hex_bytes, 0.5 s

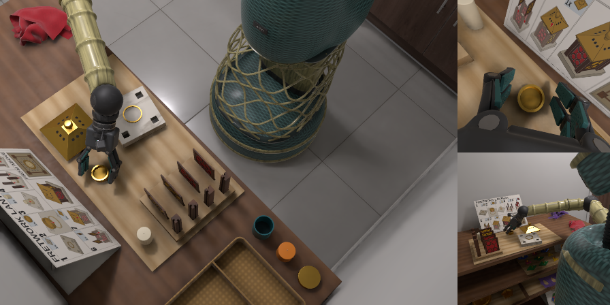R -298 1459 528, -17 75 -64, -97 0 25, 78. Camera 1506, 5 92 38, 100 -6 0

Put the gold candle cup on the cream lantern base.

8047FD8068018007FFA70
